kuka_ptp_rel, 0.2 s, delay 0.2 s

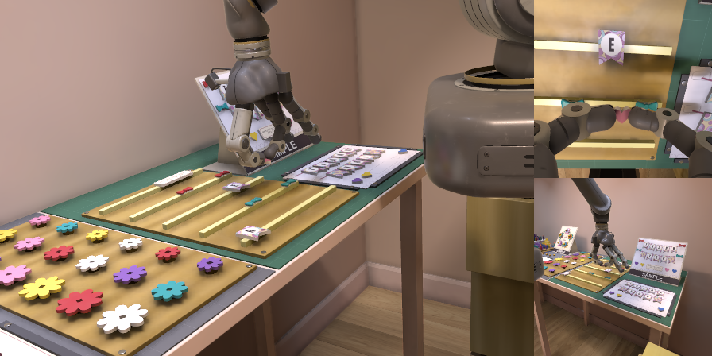R joints -15 30 -45 127 23 41 45, 438 -187 63, -1 -4 -100, -34 -94 4, 12, tips 0 -19 158, 30 119 162, 0 15 160, -30 120 161. Torso joints 716. Camera 151 700 321, 29 -91 -30, -96 -28 -9

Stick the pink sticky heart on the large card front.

PTP_REL {A1 6.18, A2 -0.49, A3 0.04, A4 0.68, A5 -0.10, A6 -0.98, A7 -5.87}
GRIP(0.0)
SET_middle({middle_x 0.0, middle_y 0.0, middle_z -1.0})
SET_ring({ring_x 0.0, ring_y -0.3, ring_z 1.1})
